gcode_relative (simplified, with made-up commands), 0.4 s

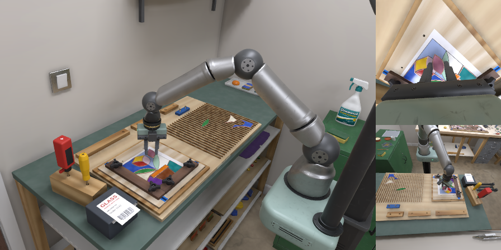R 602 230 72, 0 0 -100, -69 -72 0, 29. Base. Camera -21 928 762, 47 -72 -51, -80 -59 8

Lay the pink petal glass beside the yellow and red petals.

G91 G1 X0.6 Y0.7 Z-3.2 A-0.1 B0.1 C0.2 S0.0
